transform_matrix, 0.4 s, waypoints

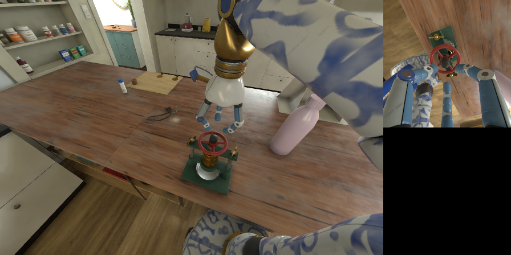R 292 201 296, 2 1 -100, 63 -78 0, 40, tips 0 -29 146, 24 14 146, -24 14 146. Base. Head 20 46. Camera 16 179 557, 65 24 -72, 34 -94 0
matrix: 0.775 0.632 0.019 0.292 0.632 -0.775 0.013 0.201 0.023 0.002 -1.000 0.296; gripper: 0.040; thumb: 0.000 -0.029 0.146; index: 0.024 0.014 0.146; middle: -0.024 0.014 0.146
base: 0.000 0.000 0.000
head: 0.349 0.800

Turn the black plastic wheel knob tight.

matrix: 0.831 0.517 0.204 0.355 0.510 -0.855 0.090 0.153 0.221 0.029 -0.975 0.328; gripper: 0.087; thumb: 0.000 -0.052 0.146; index: 0.046 0.026 0.146; middle: -0.045 0.026 0.146
